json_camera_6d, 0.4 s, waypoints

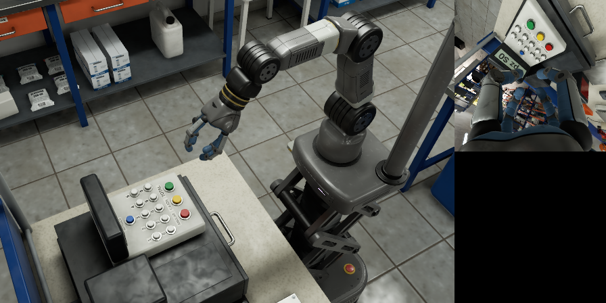R -61 -8 1009, -54 73 43, 49 68 -55, 34, tips 0 -24 123, 23 0 123, 0 23 123, -23 0 123. Camera 1091, 3 -64 -77
{"arm": {"position": [-0.061, -0.008, 1.009], "rotation": [0.688, 0.083, 0.721, 0.489, 0.681, -0.545], "gripper": 0.034, "thumb": [0.000, -0.024, 0.123], "index": [0.023, 0.000, 0.123], "middle": [0.000, 0.023, 0.123], "ring": [-0.023, 0.000, 0.123]}}

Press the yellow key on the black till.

{"arm": {"position": [-0.064, 0.034, 1.060], "rotation": [0.689, 0.082, 0.720, 0.489, 0.681, -0.545], "gripper": 0.035, "thumb": [0.000, -0.024, 0.123], "index": [0.024, 0.000, 0.123], "middle": [0.000, 0.024, 0.123], "ring": [-0.024, 0.000, 0.123]}}
